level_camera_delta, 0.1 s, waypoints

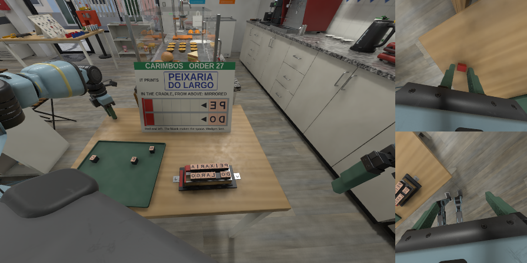R 309 234 72, 0 100 0, 91 0 -41, 110. L -441 424 539, 0 100 0, 80 0 -60, 30. Base. Camera 449, 0 71 70, 100 0 0

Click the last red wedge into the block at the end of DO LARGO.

R500500501500500500500 L500500499500499500483 B500501500
